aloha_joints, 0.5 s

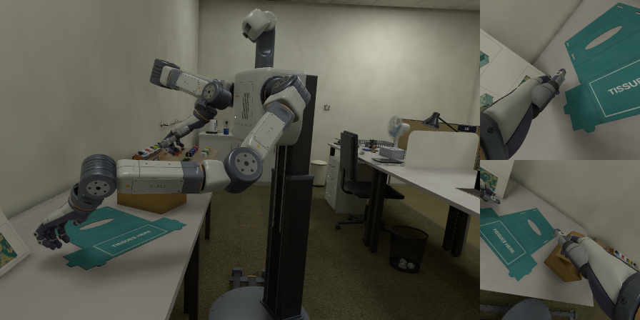R joints 101 -11 -100 104 80 -108 149, 382 102 217, -1 -1 -100, 80 -60 0, 0, tips 64 96 80, 23 80 105, 5 84 111, -13 78 106, -31 68 91. L joints 46 27 -23 54 63 -69 -50, 684 294 38, 0 0 -100, -69 73 0, 0, tips 64 -96 79, 23 -80 105, 5 -84 111, -13 -79 106, -32 -68 91. Torso joints 727. Base. Camera 612 1052 394, -41 -89 -18, -91 41 5
[0.800, 0.471, -0.395, 0.938, 1.091, -1.204, -0.880, 0.00, 0.064, -0.096, 0.079, 0.023, -0.080, 0.105, 0.005, -0.084, 0.111, -0.013, -0.079, 0.106, -0.032, -0.068, 0.091, 1.767, -0.196, -1.744, 1.813, 1.397, -1.890, 2.602, 0.00, 0.064, 0.096, 0.080, 0.023, 0.080, 0.105, 0.005, 0.084, 0.111, -0.013, 0.078, 0.106, -0.031, 0.068, 0.091, 0.727, 0.000, 0.000, 0.000]

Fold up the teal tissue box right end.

[0.798, 0.466, -0.403, 0.920, 1.096, -1.187, -0.897, 0.00, 0.064, -0.096, 0.079, 0.023, -0.080, 0.105, 0.004, -0.084, 0.111, -0.013, -0.079, 0.106, -0.031, -0.069, 0.091, 1.410, -0.217, -1.780, 1.710, 1.049, -1.976, 2.552, 0.00, 0.064, 0.096, 0.080, 0.023, 0.081, 0.105, 0.005, 0.084, 0.111, -0.013, 0.078, 0.106, -0.031, 0.068, 0.091, 0.727, 0.000, 0.000, 0.000]
